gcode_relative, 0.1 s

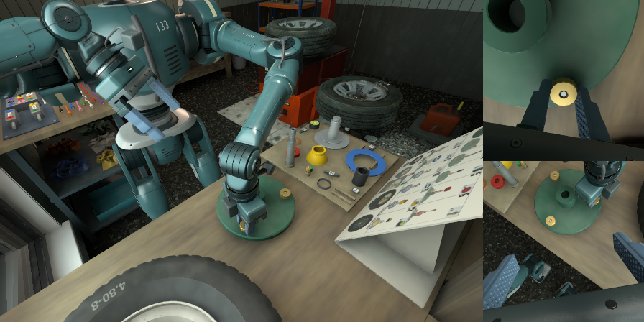R 328 -51 291, 33 43 -84, 78 -63 -1, 110. L 501 15 42, 0 0 -100, 100 -9 0, 29. Base. Camera 767 -158 526, -63 41 -66, 59 80 -6

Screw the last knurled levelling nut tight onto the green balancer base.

T2 G91 G1 X0.0 Y0.0 Z0.0 A0.0 B0.0 C-11.6 S21.1
